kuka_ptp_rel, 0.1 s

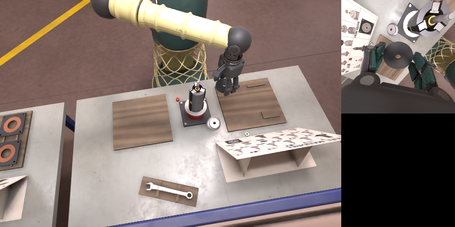R joints 130 14 68 85 -51 -84 -44, 730 92 270, 1 0 -100, -96 -27 -1, 70. Torso joints 508. Base. Camera 1200 -154 993, -46 1 -89, 13 99 -6

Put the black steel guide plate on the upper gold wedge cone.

PTP_REL {A1 0.89, A2 1.91, A3 -0.02, A4 1.13, A5 0.09, A6 -0.81, A7 -0.58}
GRIP(64.5)
